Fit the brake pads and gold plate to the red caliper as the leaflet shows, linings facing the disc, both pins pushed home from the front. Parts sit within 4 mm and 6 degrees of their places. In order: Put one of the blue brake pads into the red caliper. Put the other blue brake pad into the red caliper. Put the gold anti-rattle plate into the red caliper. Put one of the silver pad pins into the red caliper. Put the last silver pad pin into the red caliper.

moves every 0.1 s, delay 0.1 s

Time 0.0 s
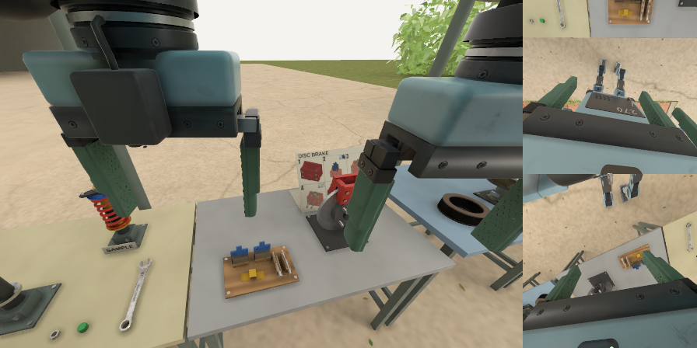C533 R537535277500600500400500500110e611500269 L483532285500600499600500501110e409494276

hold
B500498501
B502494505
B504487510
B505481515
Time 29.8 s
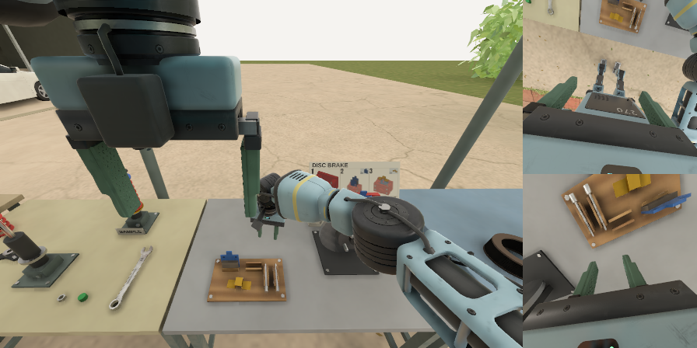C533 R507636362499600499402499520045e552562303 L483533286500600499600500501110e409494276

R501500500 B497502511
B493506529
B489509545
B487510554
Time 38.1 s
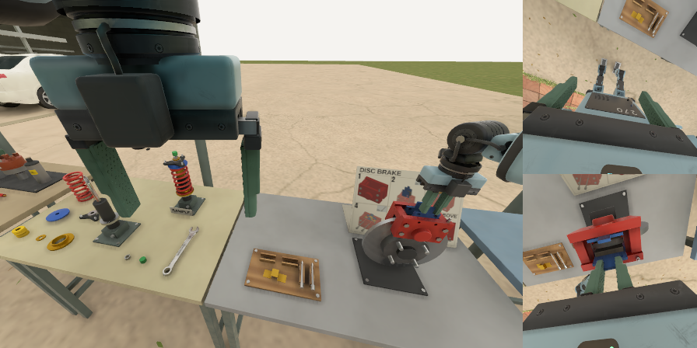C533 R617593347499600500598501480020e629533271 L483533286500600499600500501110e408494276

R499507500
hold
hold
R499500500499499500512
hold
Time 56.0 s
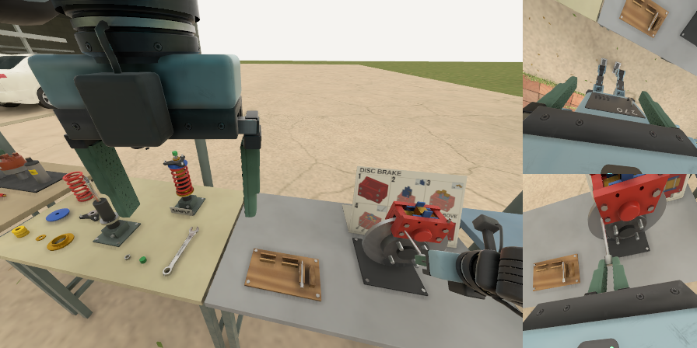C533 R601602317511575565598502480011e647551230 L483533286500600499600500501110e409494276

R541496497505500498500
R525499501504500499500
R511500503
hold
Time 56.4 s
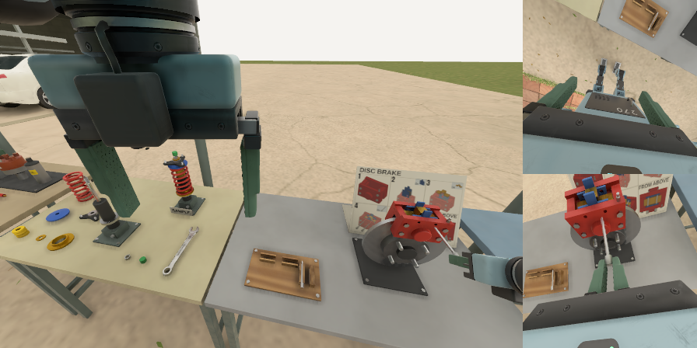C532 R617600316513571570598501481011e647555212 L483533286500600499600500501110e409494276

hold
R500500500
R501500500
R503500503500501499500
R506500506
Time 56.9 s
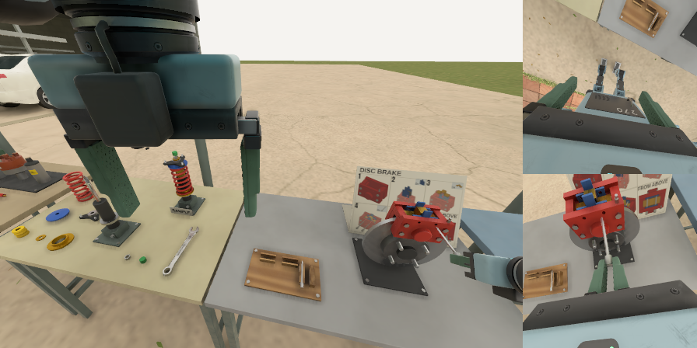C532 R617600317513571570598501481011e647555211 L483533286500600499600500501110e409494276

R505500509
R503500511
R503500514
R504500517
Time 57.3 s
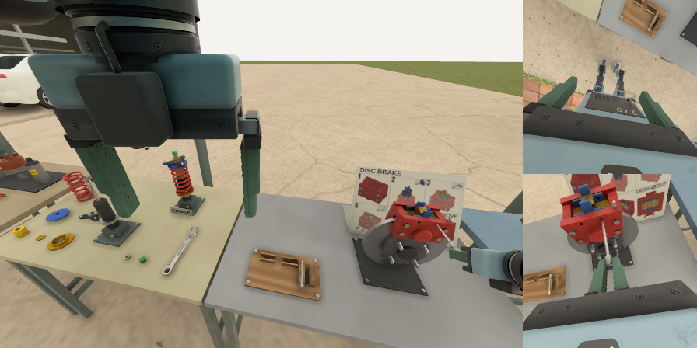C533 R619600320514571569598501480011e648554215 L483533286500600499600500501110e409494276

R504500519
R504500519
R504500520
R505500520
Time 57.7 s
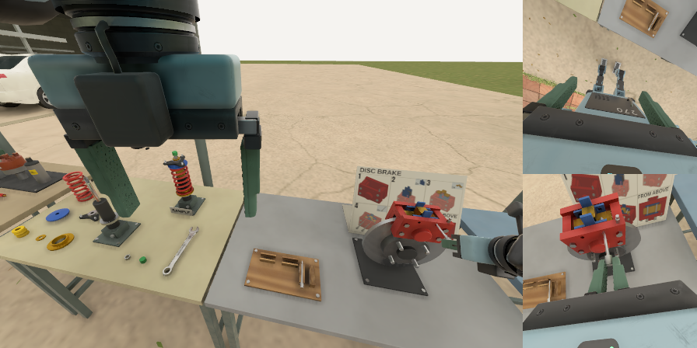C533 R621600328514571569598501480011e648552222 L483533286500600499600500501110e409494276

R505500519
R504499517
R504499514501501499500
R503500511
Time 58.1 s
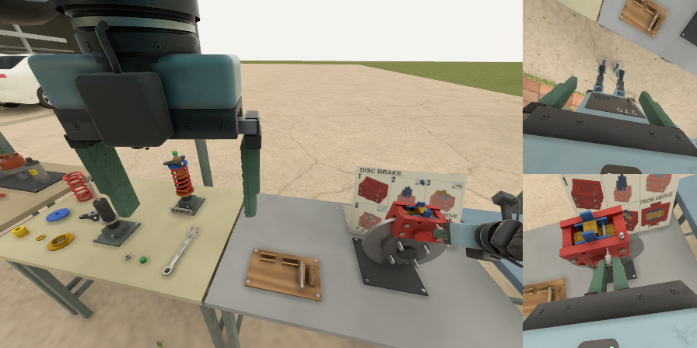C533 R622600336513571569598501480011e648551229 L483533286500600499600500501110e409494276

R502500506
hold
hold
hold
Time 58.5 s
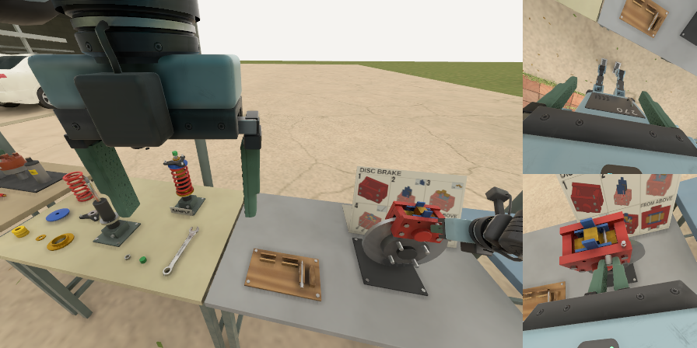C532 R623600339514570570598500480012e647550232 L483533286500600499600500501110e409494276

R501500501500500500514
hold
R501500501
hold
hold
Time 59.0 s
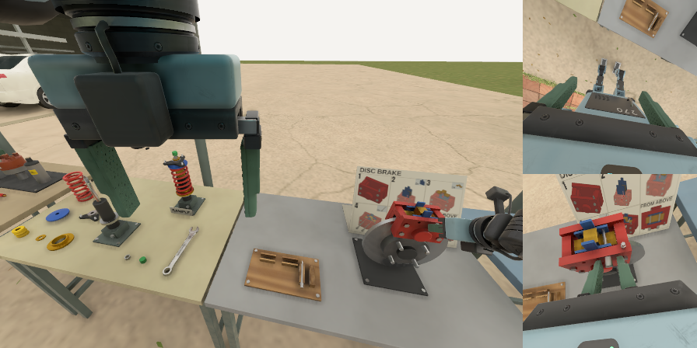C533 R623600340514570570598500480026e647550232 L483533286500600499600500501110e409494276

hold
R497496486500500500504
R491493475500500500506
R474495477
R456501486
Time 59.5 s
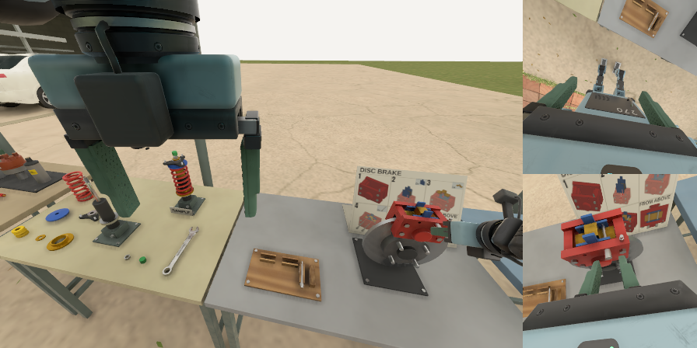C533 R621598334514570570598500480032e648551227 L483533286500600499600500501110e409494276

R444507496e496491536
R440512502e491487550
R442518502e486489556
R445529498499500501500e481497557
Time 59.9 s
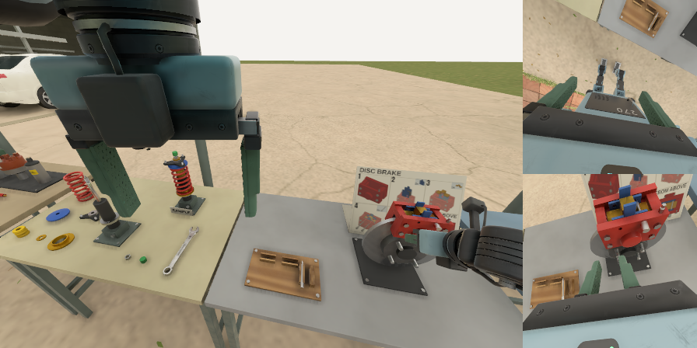C533 R599601332514570570598500480032e646548241 L483533286500600499600500501110e409494276

R448534497e476505557
R450537497e471512556
R450538496e465518554
R451538496e461522550
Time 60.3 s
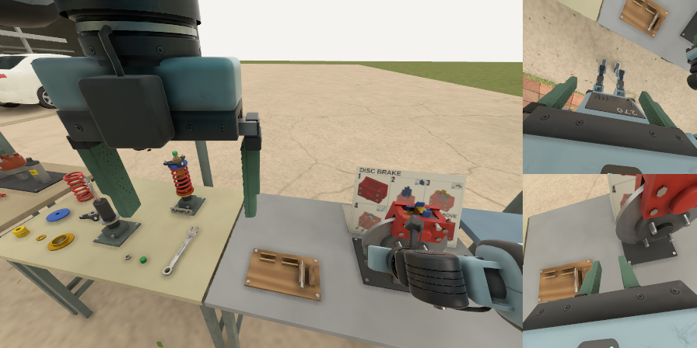C533 R576615331514570570598501480032e635550266 L483533286500600499600500501110e409494276

R451539496e457527545
R451539496e454531539
R450538497e452532533
R452539496e452534526
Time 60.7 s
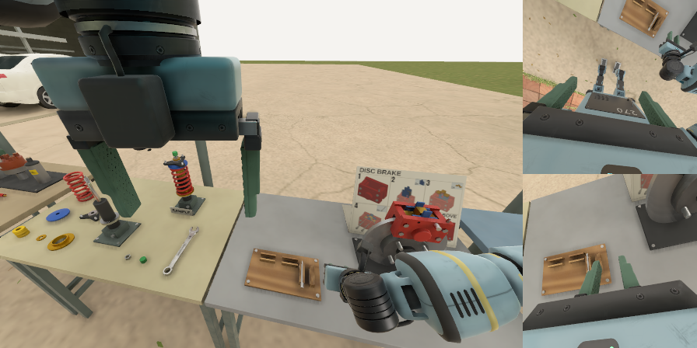C533 R554632329514571570598501479032e616561286 L483533286500600499600500501110e409494276

R457538498e456532517
R466537499500499501500e462528510
R481533502e474517506
R494529503e482507505
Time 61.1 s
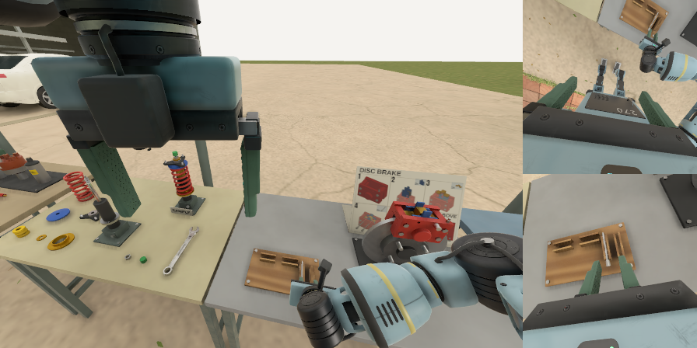C533 R536649329514571569598502479032e597575294 L483533286500600499600500501110e409494276

R500515504500500500500e491500504
hold
hold
R500499500
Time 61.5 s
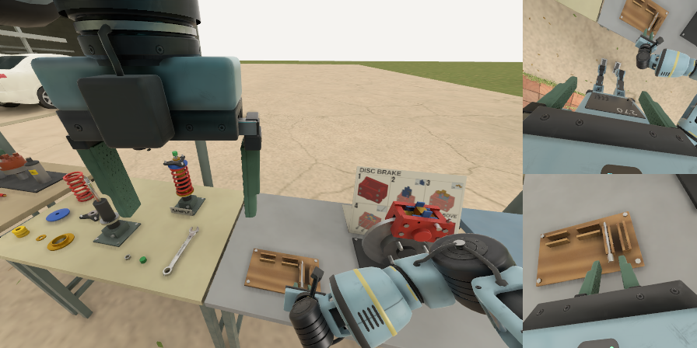C533 R534656329513571569598502479032e592577295 L483533286500600499600500501110e409494276

R500501500500500500497
R501506502
R501510504500500500496e495501501
R501513506e492500503
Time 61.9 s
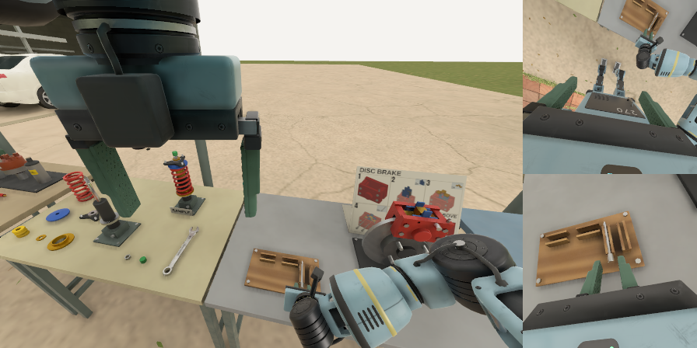C533 R534657330513571569598502479029e592577295 L483533286500600499600500501110e409494276

R501513506e492500503
R501511505e494502501
R501507504e496501501
R501505502
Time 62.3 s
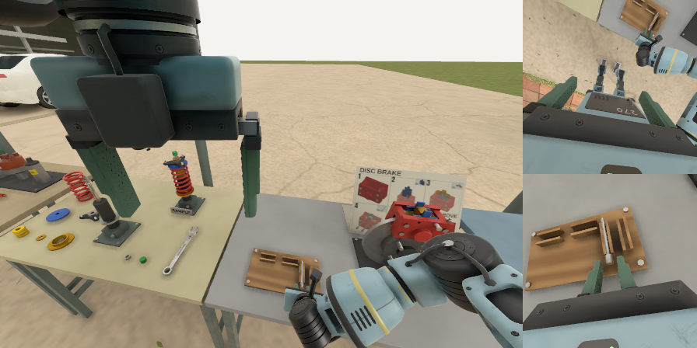C533 R535663332514571569598502479026e589577296 L483533286500600499600500501110e409494276

hold
hold
R500500500500501500474
hold
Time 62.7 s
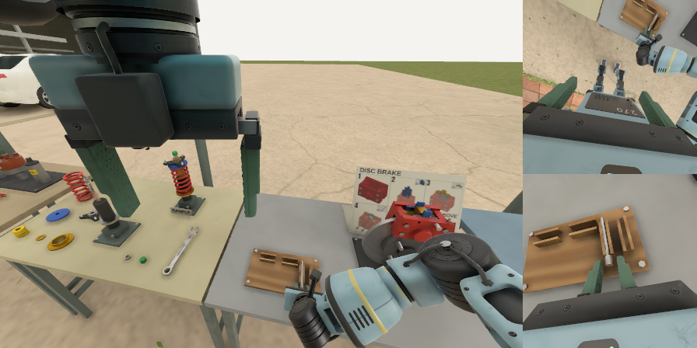C533 R535664333513571569598502479026e588578296 L483533286500600499600500501110e409494276

R500500500500500500500
R500500500
hold
hold
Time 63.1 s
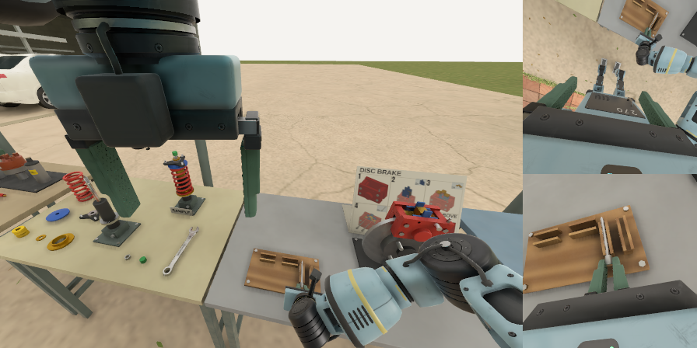C533 R535664333514571569598502479011e588578296 L483533286500600499600500501110e409494276

R500486500
R502471499
R513460498499500500500e520470501
R525457495e530464497
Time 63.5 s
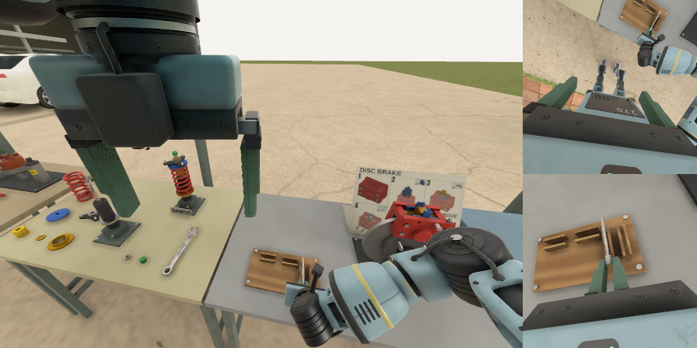C533 R536656332513571569598502479011e591574297 L483533286500600499600500501110e409494276

R535456493498500500500e541462489
R542457490497500500500e548463481
R544457490497500500500e550463473
R544458490497501500500e552472463
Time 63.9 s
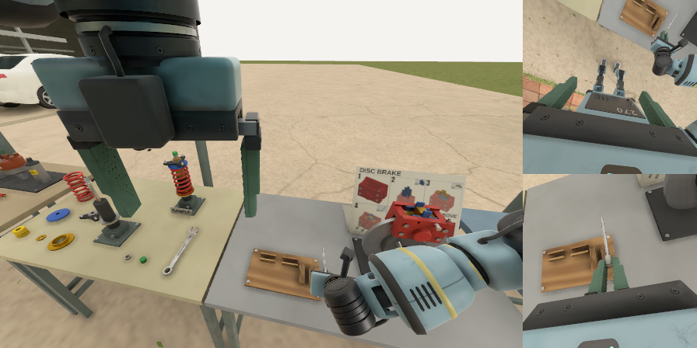C533 R551636329513573567598501480011e607558292 L483533286500600499600500501110e409494276

R544456491498501501500e554478453
R544457490498500501500e549480447
R544457490498500500500e546488440
R545457491498500500500
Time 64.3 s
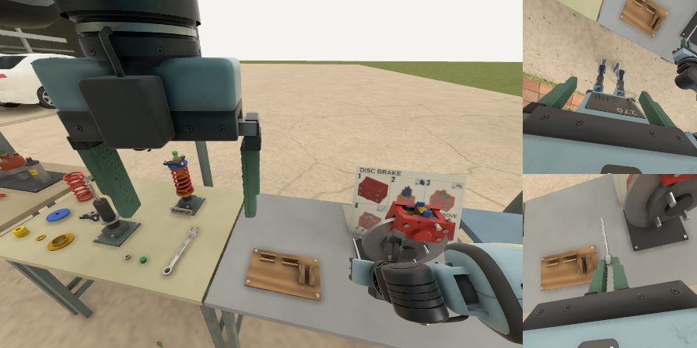C533 R571617324512575564598502480011e630547273 L483533286500600499600500501110e408494276

R549462490499500500500
R550467491501500500500
R553478491504500499500
R552489493506500498500
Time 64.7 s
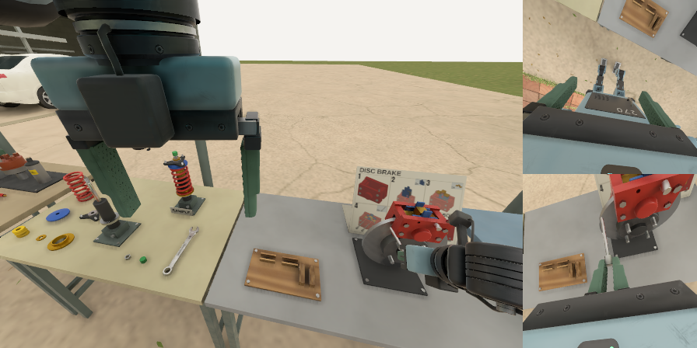C532 R592602320512576564598502480011e645547243 L483533286500600499600500501110e409494276

R540496497506500498500
R524499502504500499500
R511500503
hold
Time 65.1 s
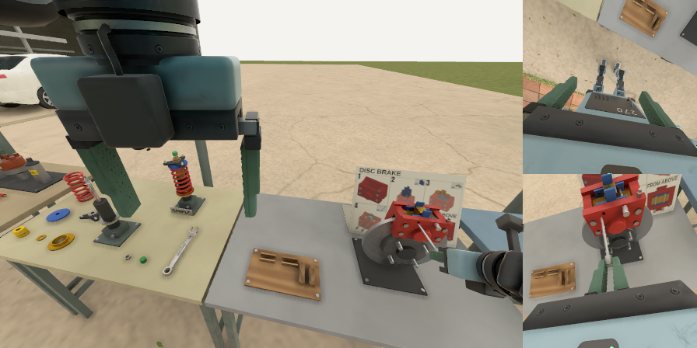C532 R607600319513571570598501480011e648553222 L483533286500600499600500501110e409494276

R500500500
hold
R500500501
R501501505500501499500
R503501510
R504501514
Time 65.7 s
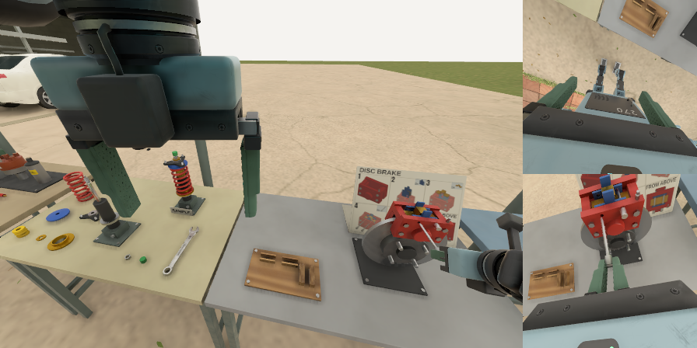C532 R608600320514570570598501480011e648553222 L483533286500600499600500501110e409494276

R504501516
R504500518
R504500520
R505500522
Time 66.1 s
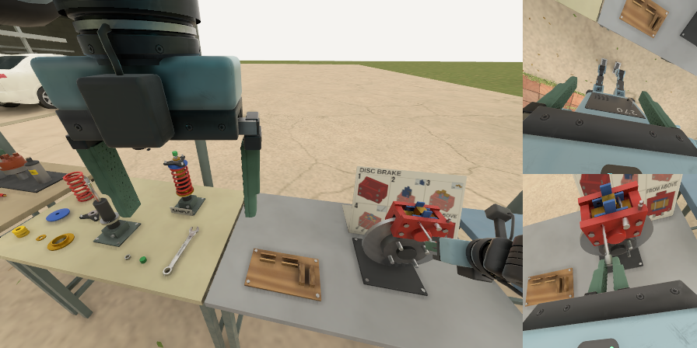C533 R610600327514571569598500479011e648551228 L483533286500600499600500501110e409494276

R505500522
R505499521
R505499520
R504500516e497492515
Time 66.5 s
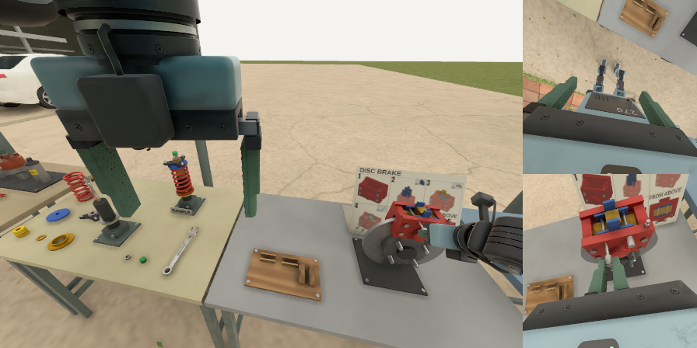C533 R611600336514571569598501479011e647549236 L483533286500600499600500501110e409494276

R503500512e498492510
R502499506e499497505
hold
R501500501
